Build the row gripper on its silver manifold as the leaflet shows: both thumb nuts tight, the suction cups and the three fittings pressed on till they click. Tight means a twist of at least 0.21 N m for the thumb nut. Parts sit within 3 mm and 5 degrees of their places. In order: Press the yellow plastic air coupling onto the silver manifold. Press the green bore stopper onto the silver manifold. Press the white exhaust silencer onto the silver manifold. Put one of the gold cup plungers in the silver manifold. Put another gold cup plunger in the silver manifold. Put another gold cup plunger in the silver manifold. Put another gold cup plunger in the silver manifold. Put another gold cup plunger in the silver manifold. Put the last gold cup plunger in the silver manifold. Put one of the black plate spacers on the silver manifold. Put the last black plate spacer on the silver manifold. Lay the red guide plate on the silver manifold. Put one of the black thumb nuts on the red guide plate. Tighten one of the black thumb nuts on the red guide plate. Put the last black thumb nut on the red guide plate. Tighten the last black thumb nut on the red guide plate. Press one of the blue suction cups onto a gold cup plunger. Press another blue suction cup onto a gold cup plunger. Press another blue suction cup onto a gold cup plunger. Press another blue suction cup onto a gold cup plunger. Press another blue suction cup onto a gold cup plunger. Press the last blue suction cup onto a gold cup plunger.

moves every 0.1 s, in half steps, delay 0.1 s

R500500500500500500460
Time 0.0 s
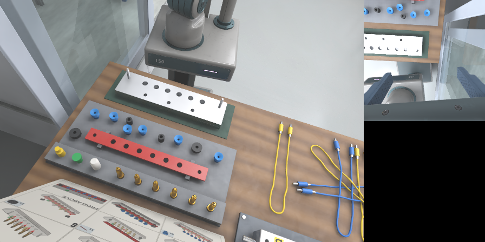C559 R462572368499600500401499516110e514512440

R497508490500500500460
R492520477500500500460
R482540457500502500460
R474556439500502500462
R469566426
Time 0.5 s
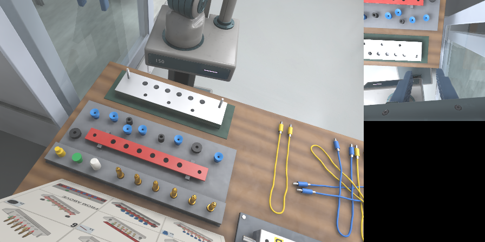C559 R460578362499600500401499517030e512512435

R469570421500502500500
R469572421
R468572419498502501500
R468574419498502501500
R468574419500502500500
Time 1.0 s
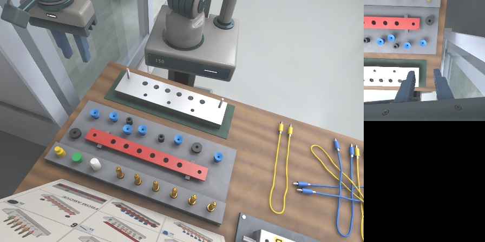C559 R451597341500600500402500518030e500516415

R468572419500502500500
R468572419498502501500
R469572421498502501500
R469572421498502501500
R470572423498502501500
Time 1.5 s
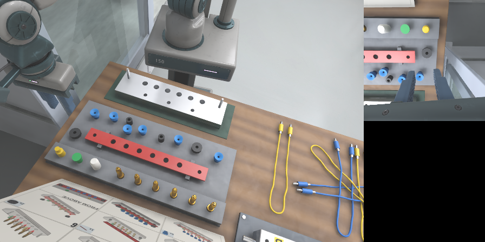C559 R443616320500600501402500520030e488527393

R472570426498502501500
R479560443498502501500
R486546464
R494526485
hold
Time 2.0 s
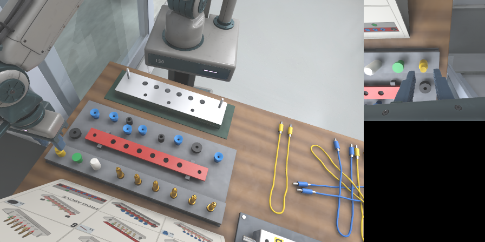C559 R437632306500600500402500521030e480542377

R499500498
hold
R500500500
R502508499
R503520498
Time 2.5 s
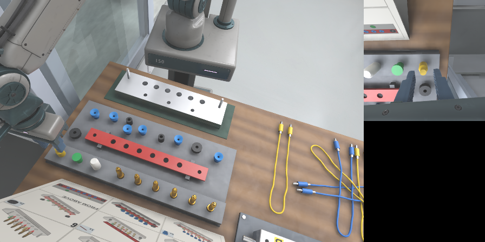C559 R437632305500600500402500521030e480542376

R503530498
R501534502502502499500
R501532502
R500528500
R500520500
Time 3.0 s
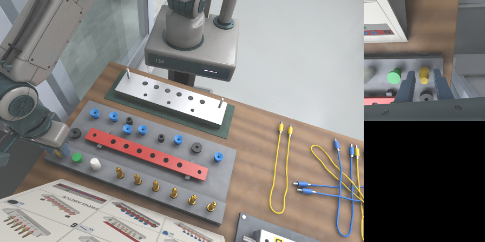C559 R437640305500600501403500522030e479545374

hold
hold
R500498500498500501476
hold
hold
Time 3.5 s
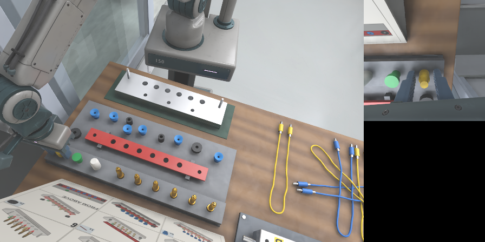C559 R437642305500600500403500522018e478546374

hold
hold
hold
R500480500
R506462503
R532454516500502500500
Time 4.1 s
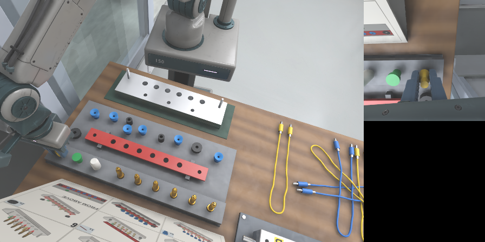C559 R437639305500600500403500522017e479545374

R562458529
R587472540500502500500
R597488546
R598498548502504499500
R598498548
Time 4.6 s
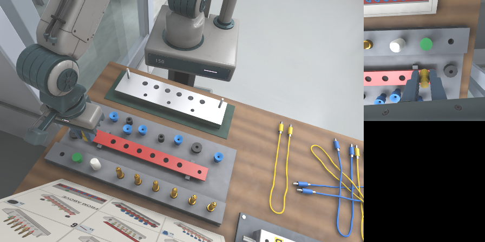C559 R457632314499600499403499524017e489532383

R598498548
R601498548499502498500
R599500549
R598500548502502499500
R598498548
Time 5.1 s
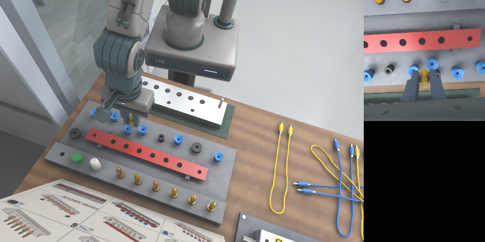C559 R483632327500600499404500526017e502522395

R600498547502502499500
R598498548500504500500
R598500548
R595504545502502499500
R585506539502502499500
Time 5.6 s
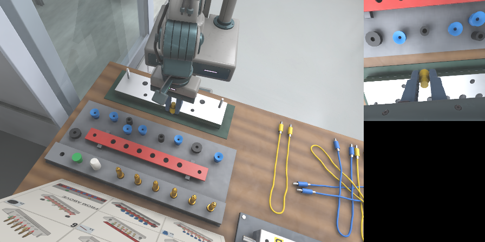C559 R510632339499600499404500529017e511517406

R560512528
R538516518
R517512509
R505504501
hold
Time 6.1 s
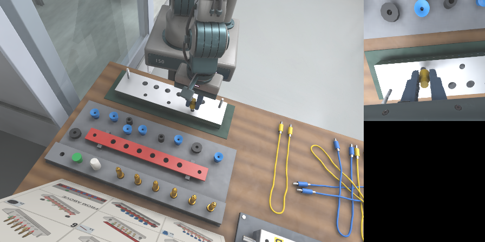C559 R522635345500600500404500529017e515516409

hold
hold
R500504500
R503508501
R504512500
R502512499
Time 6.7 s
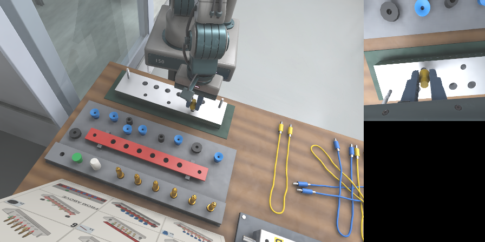C559 R522636345500600500404500529017e515516409

R500512500
R498510501
R500510500
R500512500
R500512500
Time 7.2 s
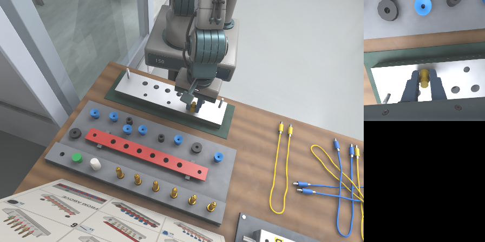C559 R522639345500600500404500529017e515517406

R500516500
R500520500500500500500
R499500498
hold
hold
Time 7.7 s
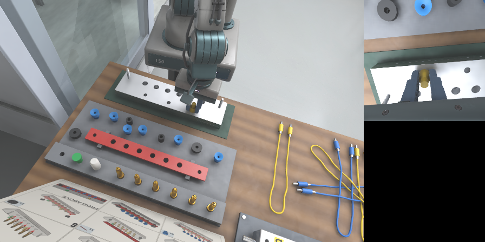C559 R522639345500600500404500529017e515517406

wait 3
R500498500
R500496500
R500494500
hold
hold
R500500500
hold
hold
